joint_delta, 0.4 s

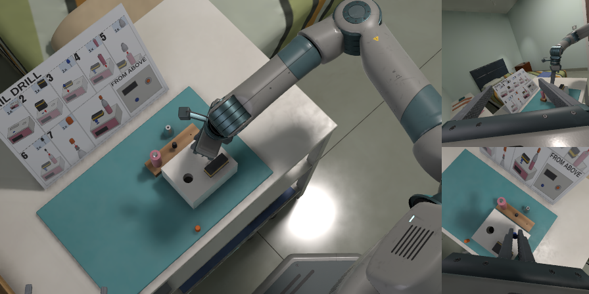R joints 77 26 -93 111 -119 78 62, 592 -33 127, 27 13 -95, 43 -91 0, 13. L joints 3 33 47 122 105 -81 134, 490 414 388, 70 -71 -7, -70 -68 -21, 128. Torso joints 721. Camera 178 327 1721, 22 -23 -95, -72 -70 1

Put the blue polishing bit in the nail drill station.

R496502500495502493492487
